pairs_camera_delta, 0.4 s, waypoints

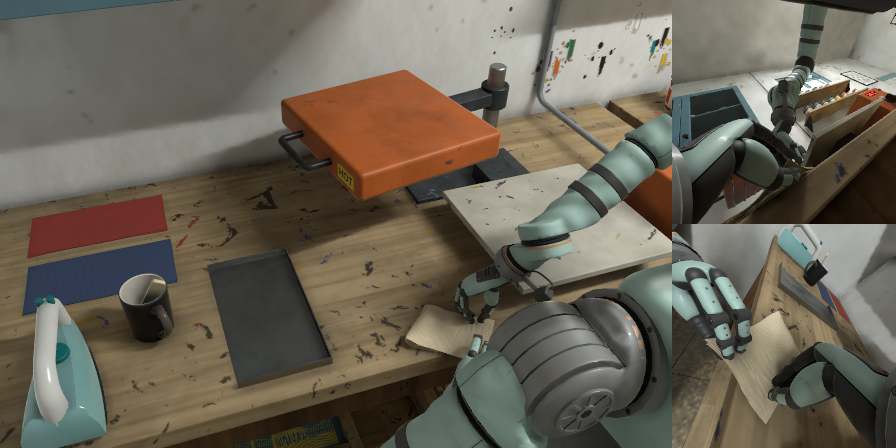R 248 165 1115, 7 80 60, -98 -6 20, 4, tips 13 31 105, 18 47 106, 3 48 105. L 244 214 1054, 39 -29 88, -11 93 36, 12, tips 13 -26 105, 18 -51 105, 3 -51 105. Camera 832, -1 -79 -61

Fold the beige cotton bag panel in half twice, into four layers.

R: position x=+0 y=+0 z=+0 grip=-1 thumb thumb_x=+0 thumb_y=+0 thumb_z=+0 index index_x=+0 index_y=+1 index_z=-1 middle middle_x=+1 middle_y=+0 middle_z=+0 | L: position x=+0 y=+0 z=+0 grip=-12 thumb thumb_x=+0 thumb_y=-8 thumb_z=+0 index index_x=+0 index_y=+9 index_z=+0 middle middle_x=+0 middle_y=+8 middle_z=+0
